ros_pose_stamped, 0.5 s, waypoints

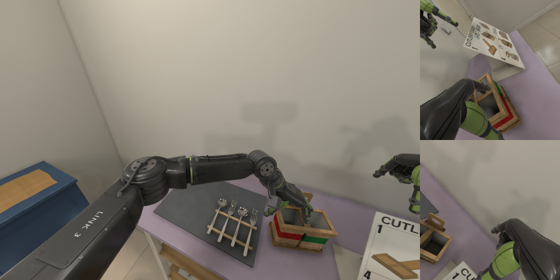R 387 -472 329, 0 0 -100, 98 -17 0, 68, tips 15 -10 124, 15 102 125, 6 43 74, -10 41 66, -21 40 59. L 400 -238 180, 0 -3 -100, 12 99 -3, 96, tips 15 12 123, 24 -106 124, 6 -106 125, -10 -40 66, -21 -39 59. Camera 113 -1 632, 86 3 -51, 3 -100 0
right_pose: {position: {x: 0.3872, y: -0.4723, z: 0.3291}, orientation: {x: 0.766, y: 0.643, z: 0.001, w: 0.001}}
right_gripper: {position: 0.0683}
right_thumb: {thumb_x: 0.0149, thumb_y: -0.0105, thumb_z: 0.1236}
right_index: {index_x: 0.0154, index_y: 0.1022, index_z: 0.1249}
right_middle: {middle_x: 0.0063, middle_y: 0.0434, middle_z: 0.0742}
right_ring: {ring_x: -0.0097, ring_y: 0.0405, ring_z: 0.0661}
right_little: {little_x: -0.0212, little_y: 0.0396, little_z: 0.0595}
left_pose: {position: {x: 0.3996, y: -0.2381, z: 0.1797}, orientation: {x: -0.061, y: -0.998, z: 0.014, w: 0.000}}
left_gripper: {position: 0.0960}
left_thumb: {thumb_x: 0.0150, thumb_y: 0.0125, thumb_z: 0.1226}
left_index: {index_x: 0.0236, index_y: -0.1058, index_z: 0.1243}
left_middle: {middle_x: 0.0060, middle_y: -0.1063, middle_z: 0.1253}
left_ring: {ring_x: -0.0099, ring_y: -0.0402, ring_z: 0.0657}
left_little: {little_x: -0.0211, little_y: -0.0387, little_z: 0.0591}

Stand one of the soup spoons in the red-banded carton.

right_pose: {position: {x: 0.3871, y: -0.4735, z: 0.3290}, orientation: {x: 0.766, y: 0.643, z: 0.001, w: 0.000}}
right_gripper: {position: 0.0684}
right_thumb: {thumb_x: 0.0156, thumb_y: -0.0103, thumb_z: 0.1236}
right_index: {index_x: 0.0149, index_y: 0.1030, index_z: 0.1246}
right_middle: {middle_x: 0.0063, middle_y: 0.0435, middle_z: 0.0743}
right_ring: {ring_x: -0.0097, ring_y: 0.0407, ring_z: 0.0660}
right_little: {little_x: -0.0214, little_y: 0.0396, little_z: 0.0590}
left_pose: {position: {x: 0.3985, y: -0.2337, z: 0.1822}, orientation: {x: -0.061, y: -0.998, z: 0.014, w: 0.003}}
left_thumb: {thumb_x: 0.0151, thumb_y: 0.0124, thumb_z: 0.1226}
left_index: {index_x: 0.0236, index_y: -0.1056, index_z: 0.1244}
left_middle: {middle_x: 0.0059, middle_y: -0.1063, middle_z: 0.1254}
left_ring: {ring_x: -0.0099, ring_y: -0.0403, ring_z: 0.0659}
left_little: {little_x: -0.0212, little_y: -0.0389, little_z: 0.0587}
